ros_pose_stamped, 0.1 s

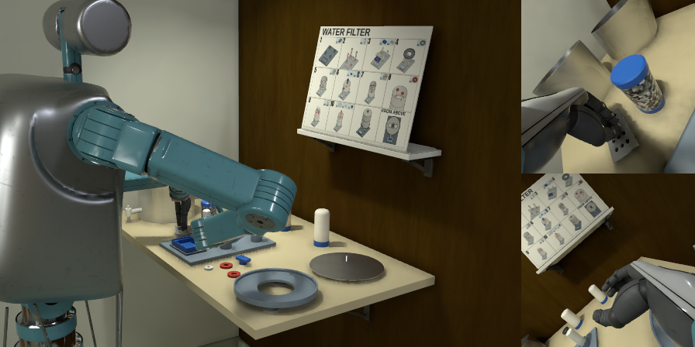R 522 -44 163, 57 81 -14, 82 -58 -4, 36, tips 15 21 124, 23 72 125, 6 72 125. L 509 378 21, 0 0 -100, -28 -96 0, 1, tips 15 -37 124, 24 -53 126, 7 -54 125. Base. Camera -273 -1287 618, 53 82 -23, 84 -54 1
right_pose: {position: {x: 0.5220, y: -0.0444, z: 0.1629}, orientation: {x: -0.676, y: -0.334, z: -0.576, w: 0.316}}
right_gripper: {position: 0.0358}
right_thumb: {thumb_x: 0.0149, thumb_y: 0.0213, thumb_z: 0.1245}
right_index: {index_x: 0.0235, index_y: 0.0722, index_z: 0.1254}
right_middle: {middle_x: 0.0062, middle_y: 0.0720, middle_z: 0.1252}
left_pose: {position: {x: 0.5094, y: 0.3778, z: 0.0207}, orientation: {x: -0.990, y: 0.142, z: -0.001, w: 0.001}}
left_gripper: {position: 0.0011}
left_thumb: {thumb_x: 0.0150, thumb_y: -0.0371, thumb_z: 0.1241}
left_index: {index_x: 0.0239, index_y: -0.0527, index_z: 0.1255}
left_middle: {middle_x: 0.0069, middle_y: -0.0536, middle_z: 0.1249}
base: {forward: 0.0000, left: 0.0000, turn_left: 0.000}

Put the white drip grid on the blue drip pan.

right_pose: {position: {x: 0.5220, y: -0.0445, z: 0.1631}, orientation: {x: -0.675, y: -0.335, z: -0.577, w: 0.315}}
right_gripper: {position: 0.0361}
right_thumb: {thumb_x: 0.0153, thumb_y: 0.0218, thumb_z: 0.1244}
right_index: {index_x: 0.0234, index_y: 0.0722, index_z: 0.1254}
right_middle: {middle_x: 0.0061, middle_y: 0.0721, middle_z: 0.1251}
left_pose: {position: {x: 0.5068, y: 0.3745, z: 0.0485}, orientation: {x: -0.985, y: 0.175, z: -0.002, w: 0.001}}
left_gripper: {position: 0.0000}
left_thumb: {thumb_x: 0.0168, thumb_y: -0.0513, thumb_z: 0.1191}
left_index: {index_x: 0.0219, index_y: -0.0446, index_z: 0.1224}
left_middle: {middle_x: 0.0056, middle_y: -0.0478, middle_z: 0.1220}
base: {forward: 0.0000, left: 0.0001, turn_left: 0.000}
